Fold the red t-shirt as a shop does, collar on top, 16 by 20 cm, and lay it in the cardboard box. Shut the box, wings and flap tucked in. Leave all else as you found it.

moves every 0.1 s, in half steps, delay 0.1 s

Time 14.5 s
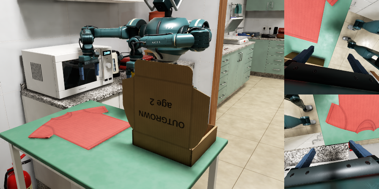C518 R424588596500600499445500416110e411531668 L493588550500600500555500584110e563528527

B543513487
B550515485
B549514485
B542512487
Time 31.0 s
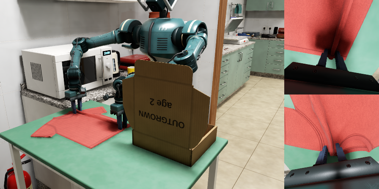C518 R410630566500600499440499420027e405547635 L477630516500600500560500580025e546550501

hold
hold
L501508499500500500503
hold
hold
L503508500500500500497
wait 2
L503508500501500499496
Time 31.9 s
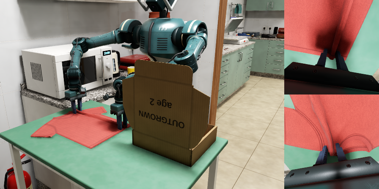C518 R410630566500600499440499420027e405547635 L477630516499600500560501580027e546550501

L503508500501500499509
hold
hold
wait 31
R500506503503500500495 L501508501500500500496
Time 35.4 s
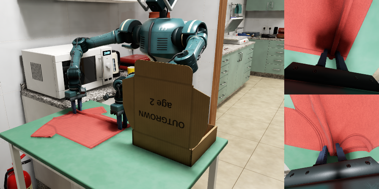C518 R410630566500600499440499420027e405547635 L477630516500600500560500580026e546550501

hold
R500506500500500500497 L501508499500500500497
hold
hold
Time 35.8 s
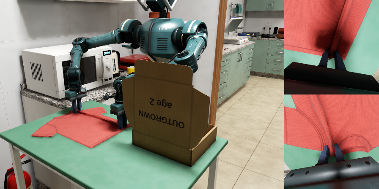C518 R410630566500600499440499420020e405547635 L477630516499600500560501580020e546550501

R499506501501500499497 L503508500500498497497
hold
L501508499500500500500
R500506503501500501495 L501508499500500500495
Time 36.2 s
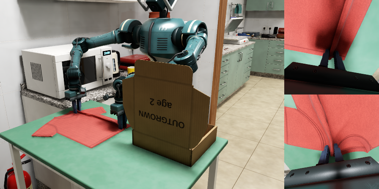C518 R410630566500600499440500420017e405547635 L477630516500600500560500580017e546550501

hold
L501508501501500499497
hold
hold
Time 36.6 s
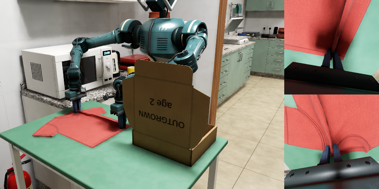C518 R410630566499600500440499420012e405547635 L477630516500600500560500580009e546550501

R500506500501500499496 L503508500500500500497
hold
L503508500501500499503
R500506503500500500500
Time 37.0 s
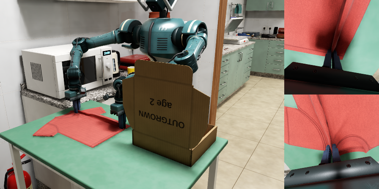C518 R410630566500600500440500420007e405547635 L477630516499600500560501580005e546550501

hold
hold
R500506500501500499495 L503508500500500500495
hold
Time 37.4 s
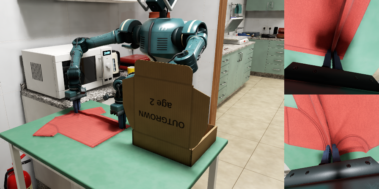C518 R410630566500600499440499420006e405547635 L477630516499600500560500580006e546550501

hold
hold
R500506503
hold
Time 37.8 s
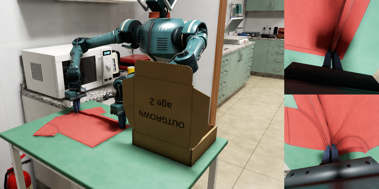C518 R410630566500600500440500420004e405547635 L477630516499600500560501580004e546550501

hold
hold
R499498501 L503500500
R497490500 L501492499
R497484500 L500486497
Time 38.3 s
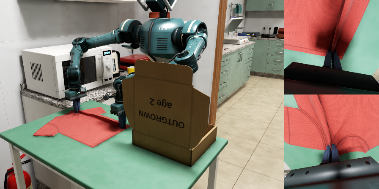C518 R410629566500600500440500420004e405547635 L477629516499600500560500580004e546549501

R497480500 L500480497
R496472496 L497470494e499478496
R494462491 L494462491
R493458490 L493458490
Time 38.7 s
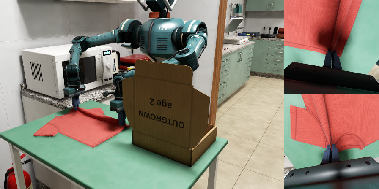C518 R409623565500600500440500420004e404544636 L476623514499600500560500580004e547545500

R493458490 L493458490
R492458491 L493458490
R492458491 L493458490499500499500
R493456490 L493458490
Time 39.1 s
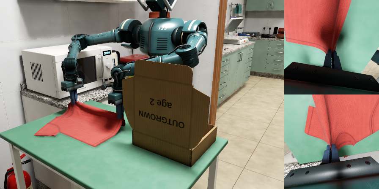C518 R407614563500600500440500420004e404541635 L475614512500600500560500580004e546541499

R493458490e497476497 L493458490
R493462490497500503500 L493462490497500503500
R492466489494500506500 L493464487494500506500
R492466489493500507500 L492466489493500504500e503472497
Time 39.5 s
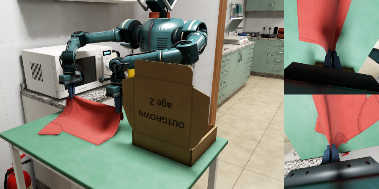C518 R405604560498600497440496420004e403537635 L473604510497600497560504580004e547537499

R492466489491500506500 L492466489493500504500
R490466490491500506500 L490466490491500506500
R490466490494500506500 L492466489491500506500
R493466487494500506500 L492468489493500507500
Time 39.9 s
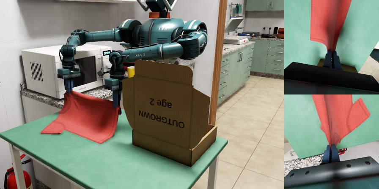C518 R403598558494600492441490420004e403535637 L471598508494599492560510580004e547532498

R493468487491500506500 L492468489493500507500
R494474491493500504500 L494474491493500504500
R496480496496500504500 L497480494
R496484496497500503500 L497482494497500503500
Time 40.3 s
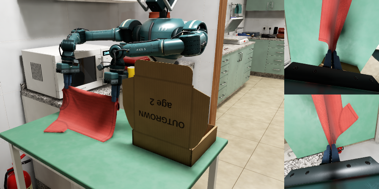C518 R402592556490599487441484421004e403533637 L470592506491599487559515579004e548529498

R496484496497500503500 L497484494497500503500
R497490497 L497490497
L499498499499500501500
hold
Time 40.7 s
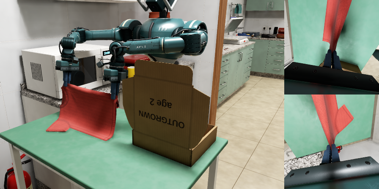C518 R402589556489598486441483421004e403532637 L469589505489598486559517579004e548528498

hold
hold
hold
L500500500
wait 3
R499514499 L499514499
R499528499 L499528499
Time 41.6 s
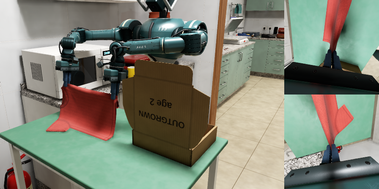C518 R402590556489598486441483421004e403533637 L469590505489598486559518579004e548529498

R497534497 L497536497
R499532499497500500500 L499534499
R504530507496500501500 L506528509497500503500
R511524517496500504500 L513522516494500503500
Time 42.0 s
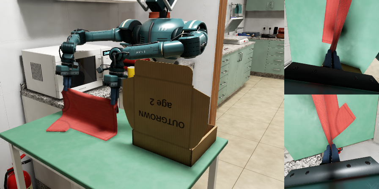C518 R402597555489598485441482421004e403536638 L469597505489598486559518579004e548532498

R515520521496500504500 L517520520493500504500
R517520520494500503500 L515520521494500506500e508500497
R515522521494500503500e501502527 L515520521496500504500
R515522521493500504500e501498527 L514520520494500503500
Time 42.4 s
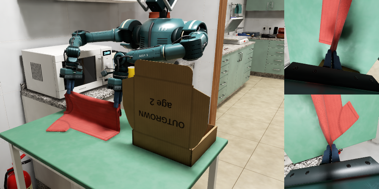C518 R405602560487597482442477422004e403537644 L473602509486597482558523578004e550533497

R515520521494500506500 L515520521494500503500
R515520521496500504500 L517522520496500504500
R514520520494500503500 L515520518494500506500
R515522521494500503500 L515522521493500504500
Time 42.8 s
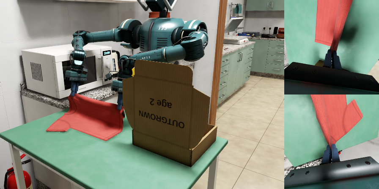C518 R408606564483596478443472423004e404538649 L476606514483596478557528577004e552535497

R515520521494500506500 L515520521493500504500
R514520520494500506500 L514520520496500504500
R514520520494500503500 L515520518496500504500
R515522521494500503500 L514522520494500503500
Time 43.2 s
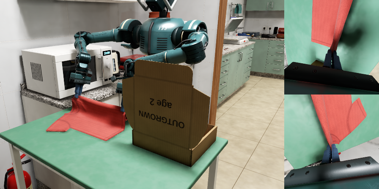C518 R412611569480594474444467424004e405539654 L479611518480594474556533576004e552538497

R515522521496500504500 L515520521494500503500
R514522520496500504500 L515520521496500504500
R514520520494500503500 L515520518494500506500
R515520521494500503500 L514522520496500504500
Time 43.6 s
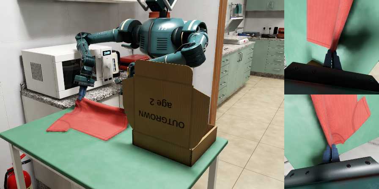C518 R415616573478593470445463426004e406541658 L483616523478593470555537575004e553541497

R515520521496500504500 L515522521494500503500
R514520520496500504500 L515520521494500503500
R514522520494500503500 L514520520496500504500
R515522521494500503500 L514520520496500504500
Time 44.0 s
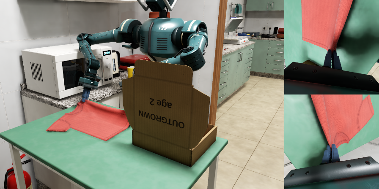C518 R418620578475591467446459427004e407543661 L486620527475591467555541573004e552546498

R515520521496500504500 L517520520494500503500
R514520520496500504500 L517520520494500503500
R513516516496500504500 L513516518496500504500
R511514517497500503500 L508510514
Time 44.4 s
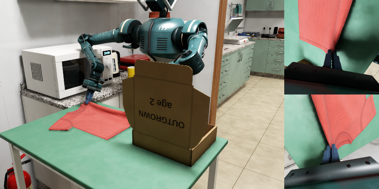C518 R421624581473589463447454429004e408544664 L489625531473589464553545571004e551550500

R513512521497500500500 L508506517496500501500
R499498504500500500500 L497494503499500501500 B500500500
L492490497500500500500
hold
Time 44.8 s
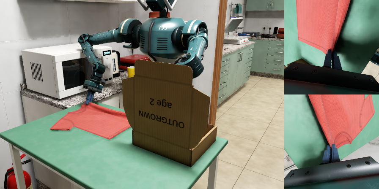C518 R421624581471588462448452429004e408544664 L490626532472589463552547571004e551551500

hold
hold
R499500504500500500500
hold
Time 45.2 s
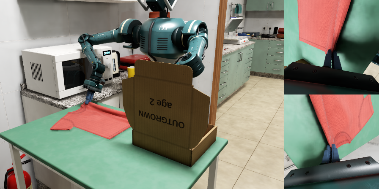C518 R421624581470588462448452429004e408544664 L490625532472589463553546571004e551551500

hold
R499498504500500500500
R499490504
R500486503
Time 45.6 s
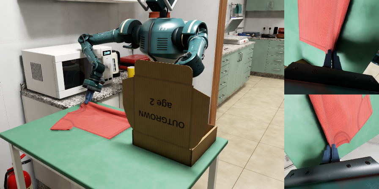C518 R420622581470588462448452429004e408544664 L490625532472589463553546571004e551551500

R499484501
hold
L501502499
hold
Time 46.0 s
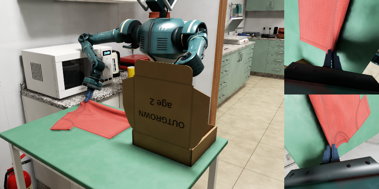C518 R420620581470588462448452430004e408543664 L490625532472589463553546571004e551551500

hold
R500500500
hold
Re494486491
Re492478486
